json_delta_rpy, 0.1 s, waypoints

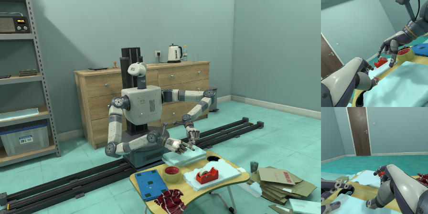R 632 -3 379, 26 73 -63, 94 -4 34, 53, tips 10 1 124, 21 93 125, 6 45 63, -10 43 56, -22 42 51. L 564 78 367, 50 -32 -80, -78 23 -58, 10, tips 13 -43 123, 11 -91 127, 6 -45 62, -10 -43 56, -22 -42 51. Base. Camera 1568 -718 978, -83 48 -27, 51 86 -5

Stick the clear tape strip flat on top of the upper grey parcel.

{"right": {"position": {"x": -0.2, "y": 0.2, "z": 0.1}, "grip": 0.57, "thumb": {"thumb_x": -0.3, "thumb_y": -0.3, "thumb_z": 0.3}, "middle": {"middle_x": 0.0, "middle_y": -0.8, "middle_z": 0.5}, "ring": {"ring_x": -0.4, "ring_y": -0.5, "ring_z": -0.2}, "little": {"little_x": 1.1, "little_y": -1.8, "little_z": 1.4}}, "left": {"position": {"x": 5.0, "y": -9.0, "z": -5.8}, "rotation": {"roll": -9.7, "pitch": 7.1, "yaw": -6.2}, "thumb": {"thumb_x": 0.0, "thumb_y": -0.2, "thumb_z": 0.0}, "index": {"index_x": -0.1, "index_y": -1.9, "index_z": 0.0}, "ring": {"ring_x": -0.2, "ring_y": 0.2, "ring_z": 0.1}, "little": {"little_x": -0.1, "little_y": 0.0, "little_z": 0.3}}, "base": {"forward": 0.0, "left": 0.4, "turn_left": 0.0}}
